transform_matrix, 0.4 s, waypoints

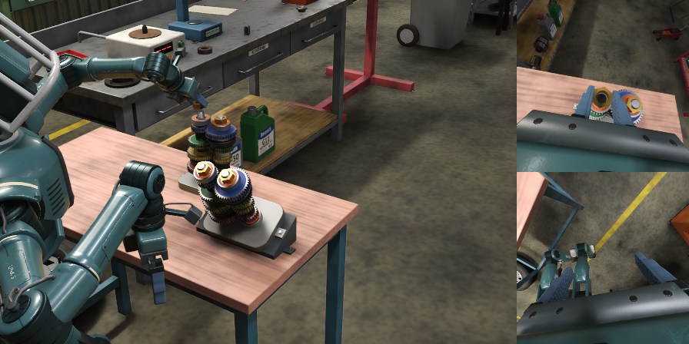R 279 -348 224, -1 0 -100, 0 -100 0, 110. L 554 379 267, 59 40 -70, 56 -83 1, 31. Base. Camera 150 -1395 985, 27 84 -46, 95 -32 -2
right matrix: 1.000 0.000 -0.008 0.279 0.000 -1.000 0.000 -0.348 -0.008 0.000 -1.000 0.224; gripper: 0.110
left matrix: 0.578 0.564 0.590 0.554 0.400 -0.826 0.397 0.379 0.711 0.006 -0.703 0.267; gripper: 0.031
base: 0.000 0.000 0.000

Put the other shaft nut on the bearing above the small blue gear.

right matrix: 1.000 0.000 -0.001 0.279 0.000 -1.000 0.000 -0.348 -0.001 0.000 -1.000 0.224
left matrix: 0.578 0.564 0.590 0.554 0.400 -0.826 0.397 0.379 0.711 0.007 -0.703 0.262; gripper: 0.000
